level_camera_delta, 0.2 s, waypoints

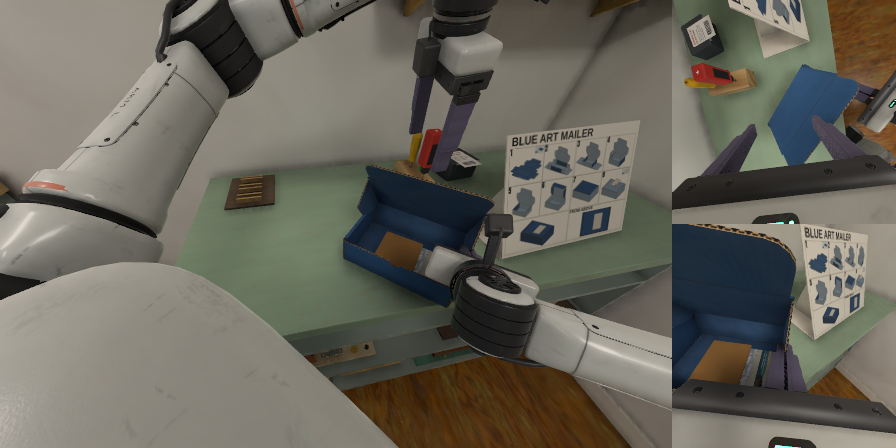R 266 353 296, 43 52 74, 86 0 -51, 2. L 167 169 402, 11 97 21, 14 20 -97, 104. Base. Head 39 42. Camera 460, 0 68 74, 100 0 0

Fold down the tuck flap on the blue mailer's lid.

R500502500499500501498 L498505497500500500500 B500500500 E498500
